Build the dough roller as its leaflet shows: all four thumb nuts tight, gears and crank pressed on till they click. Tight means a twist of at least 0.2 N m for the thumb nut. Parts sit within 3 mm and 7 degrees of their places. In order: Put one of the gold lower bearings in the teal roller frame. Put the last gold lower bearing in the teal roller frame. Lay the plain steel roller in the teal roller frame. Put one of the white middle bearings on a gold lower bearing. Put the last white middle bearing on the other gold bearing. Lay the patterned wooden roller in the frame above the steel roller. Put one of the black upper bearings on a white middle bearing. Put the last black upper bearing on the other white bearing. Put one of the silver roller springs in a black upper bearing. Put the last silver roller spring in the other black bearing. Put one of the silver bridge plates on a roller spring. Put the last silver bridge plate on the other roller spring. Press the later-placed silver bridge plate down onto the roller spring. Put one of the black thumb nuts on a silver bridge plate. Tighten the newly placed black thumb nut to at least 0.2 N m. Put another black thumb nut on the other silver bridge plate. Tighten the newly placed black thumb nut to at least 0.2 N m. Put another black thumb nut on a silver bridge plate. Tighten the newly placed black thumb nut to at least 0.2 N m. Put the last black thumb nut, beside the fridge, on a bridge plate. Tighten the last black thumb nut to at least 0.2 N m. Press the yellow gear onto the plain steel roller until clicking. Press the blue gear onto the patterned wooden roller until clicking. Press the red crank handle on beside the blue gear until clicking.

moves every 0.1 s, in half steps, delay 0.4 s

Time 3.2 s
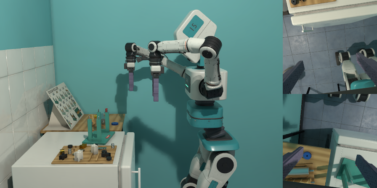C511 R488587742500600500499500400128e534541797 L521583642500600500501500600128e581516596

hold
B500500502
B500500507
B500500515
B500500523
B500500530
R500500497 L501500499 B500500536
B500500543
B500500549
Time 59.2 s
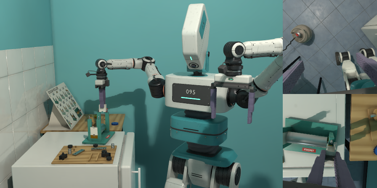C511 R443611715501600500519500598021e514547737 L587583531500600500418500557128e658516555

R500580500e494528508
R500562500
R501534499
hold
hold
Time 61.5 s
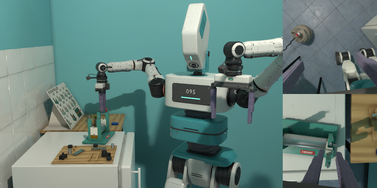C511 R442610717499600500524500597030e515546738 L587583531500600500418500557128e658516555

R459554603493554510500e487536509
R461556605493554510500e478542509
R459558603494556508500
R459558603495556510500
R459556603494554511500
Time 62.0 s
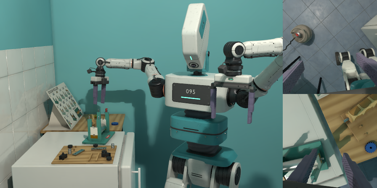C511 R434611739492599493559510580062e514548738 L587583531500600500418500557128e658516555

R461554602494552511500
R464554596497548508500
R473554568500534506500
R483550538501520504500
R494534517
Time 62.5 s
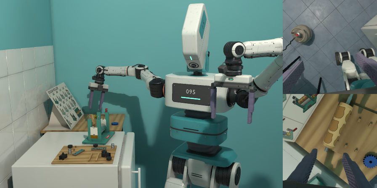C511 R421627769479597492591523534062e502562738 L587583531500600500418500557128e658516555

R497516506
hold
hold
hold
R496514501
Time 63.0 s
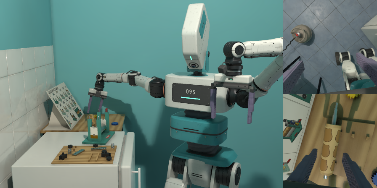C511 R418637779475597495595526518062e494569736 L587583531500600500418500557128e658516555

R492530500
R489538497
R489538497
R490536498
R492530500
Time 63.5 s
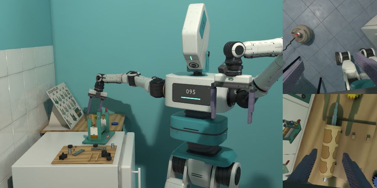C511 R417640779474597496595526518062e493570736 L587583531500600500418500557128e658516555

R494518500
hold
hold
R501498501500500500460
R501500501500500500460
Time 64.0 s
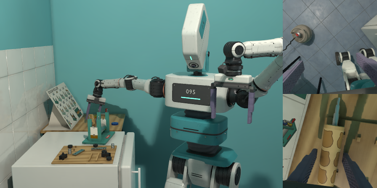C511 R414649778474597495595526518062e488576733 L587583531500600500418500557128e658516555

R500500500500500500460
hold
R500500500500500500460
R500500500500500500490
R500500500500500500490
R500500500500500500490
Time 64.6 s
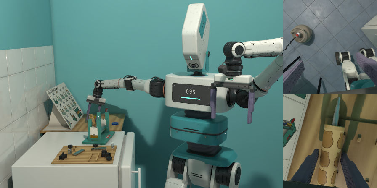C511 R414649779475597496595526518044e488576733 L587583531500600500418500557128e658516555

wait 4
R500470500
R501436499
R505404490499502499500
R505386479499504499500e527442508
R512396454500506497500e549440517
R520416430499508496500e564438517
R526436408497510494500
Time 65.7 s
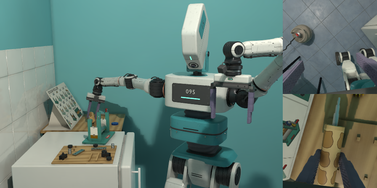C511 R414640778475597496595525518043e490568734 L587583531500600500418500557128e658516555

R532452391497514491500
R534462384498514489500
R534466381496514490500
R534466381496516490500e522460491
R534466381498516489500
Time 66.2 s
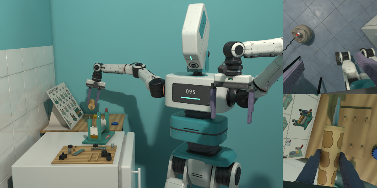C511 R419616760479598498597521510043e506551737 L587583531500600500418500557128e658516555

R534466381498514489500e503468486
R534466381495514488500e492498497
R534468381495516488500e477516502
R533474382498514489500e470502495
R528510398499512490500e472496490
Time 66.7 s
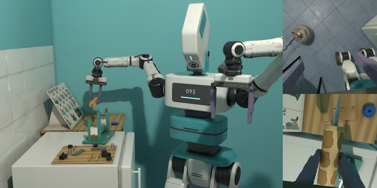C511 R429607728489599501599511496043e511539734 L587583531500600500418500557128e658516555

R521556420497510491500
R512574454496506496500
R503566483
R502540496
R501516499
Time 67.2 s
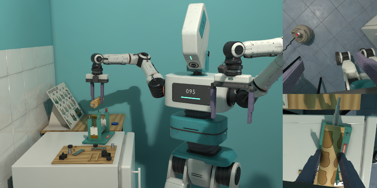C511 R438604698499600501598502483043e505540732 L587583531500600500418500557128e658516555

hold
hold
R499508499
R497520497
R499532499
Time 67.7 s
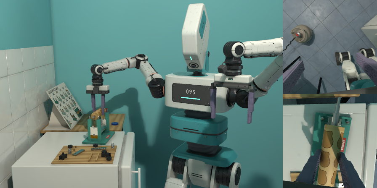C511 R439617694500600500598500481043e503541733 L587583531500600500418500557128e658516555

R500540500
R500550500e490516504
R500552500
R500532500
R503508500
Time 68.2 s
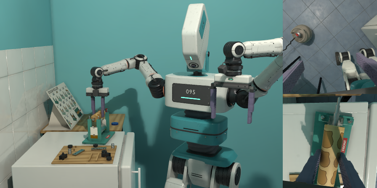C511 R439623694500600500598500481043e502542733 L587583531500600500418500557128e658516555

R500498500
hold
R500500500500498500514
R500500500500500500509
hold
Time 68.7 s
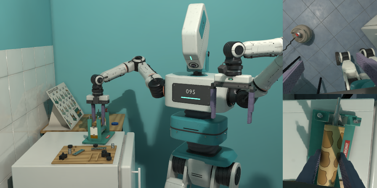C511 R439632694500600500598500481043e500545733 L587583531500600500418500557128e658516555

R500500500500500500500
hold
hold
hold
hold
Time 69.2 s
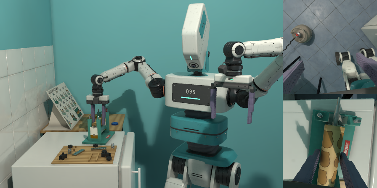C511 R439632694500600500598500481057e500545733 L587583531500600500418500557128e658516555

R500470500
R501436499
R503408489500494500500e511486498
R507400472500484500500e502490496
R514428435500466500500
R522468400501450499476
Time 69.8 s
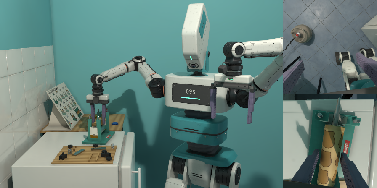C511 R439627694500600500598500482052e502543733 L587583531500600500418500557128e658516555

R526504384500440497500
R526528384499438499500
R526536384499438499500e416538468
R527536382499440499500e405550457
R527536382497440500500e402564444
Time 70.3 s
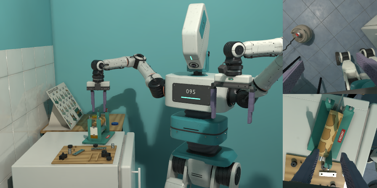C511 R443609677499600501599501512052e494542729 L587583531500600500418500557128e658516555

R527536385497440500500
R525534392499444501500
R524530402500450500500
R520542410499454499500e443614400
R519564417499458499500e466586417
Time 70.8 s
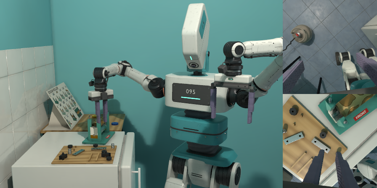C511 R449618648500600501580500561028e473553719 L587583531500600500418500557128e658516555

R515572437499468501500
R508568471499484501500
R502550493
R500526500
hold
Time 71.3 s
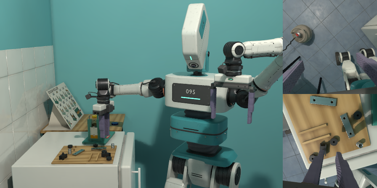C511 R456632620500600501540499592028e454586691 L587583531500600500418500557128e658516555

hold
hold
R500522500
R500540497500500500472
R500530497
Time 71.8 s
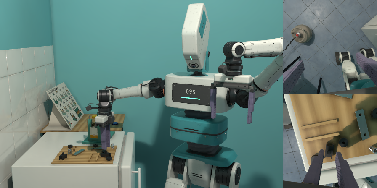C511 R457641618500600500536500593028e454587691 L587583531500600500418500557128e658516555

R500510500
hold
hold
hold
hold
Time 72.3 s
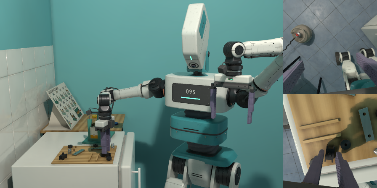C511 R457647617500600500536500593028e455588692 L587583531500600500418500557128e658516555

hold
R500470500
R500436500
R500406500
R498388504e488470484
R496384523e492450497
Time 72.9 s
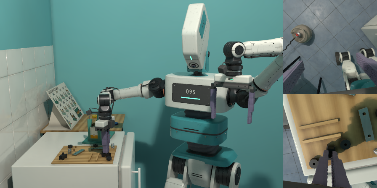C511 R457644617500600500536500593009e454588692 L587583531500600500418500557128e658516555

R495392545500498500500e502452523
R490418577500496500500
R485446604501494499500
R484468615501494499500
R484480621501494499500
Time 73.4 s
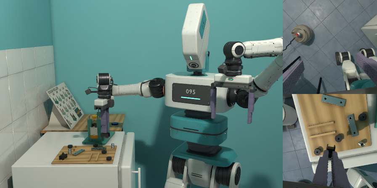C511 R456615622499600499535501594009e453578691 L587583531500600500418500557128e658516555

R483482622501492499500e618416609
R483482622500492500500e620434585
R483482622501494501500e612456565
R483482622501494501500e607456545
R483482622503494500500e594468533
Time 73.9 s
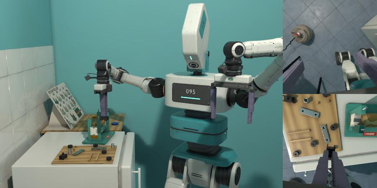C511 R451606654500600500529500596009e476557722 L587583531500600500418500557128e658516555

R483482622503494500500e573492525
R483484622503492500500e559508522
R483488622501492501500e545512516
R484510613503494500500
R486534594503496500500
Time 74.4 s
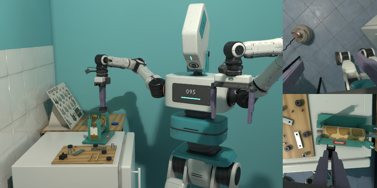C511 R447601688500600499524501597009e503549735 L587583531500600500418500557128e658516555

R489552556
R495554521503498500500
R499536501
R499514499
hold
